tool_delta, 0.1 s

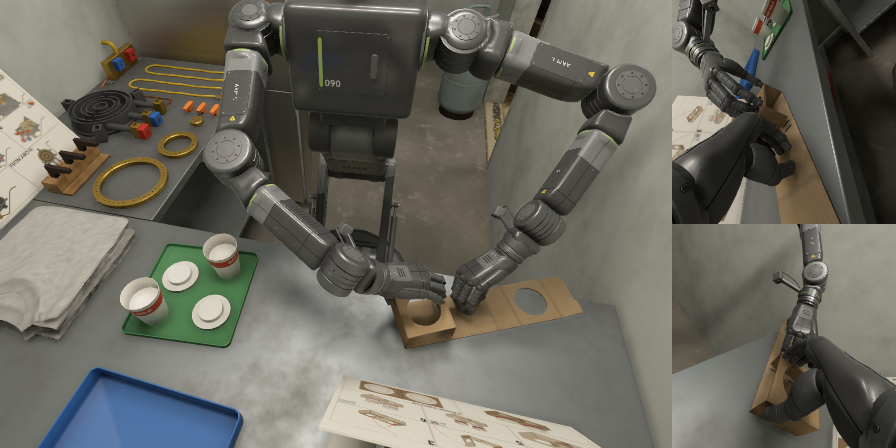R 156 698 400, 26 96 6, 94 -27 19, 80, tips 15 -1 125, 21 94 125, 4 94 125, -13 96 122, -27 96 106. L 288 744 404, -1 93 -36, 98 8 18, 15, tips 15 -32 124, 21 -62 125, 4 -62 125, -12 -63 122, -28 -65 109. Base. Camera 763, 0 76 65, 100 0 0

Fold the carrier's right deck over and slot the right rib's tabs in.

R499496497493500500502t500499500i500500500m500502500r500500500l500500501 L503500504500501500503t503503501i500500500m500500500r500500500
